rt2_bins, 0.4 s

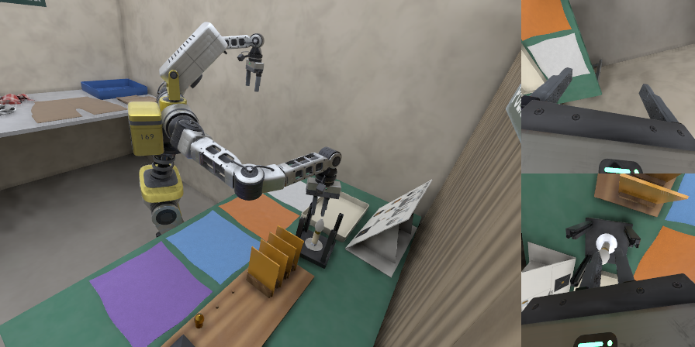R 458 -501 1037, -1 -11 -99, -83 55 -6, 22. L 453 190 1312, 0 0 -100, 0 100 0, 110. Base. Camera -99 -1059 1596, 41 76 -50, 91 -41 13

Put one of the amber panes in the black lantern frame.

0 107 123 127 113 132 177 203 128 128 128 128 128 128 0 128 128 128
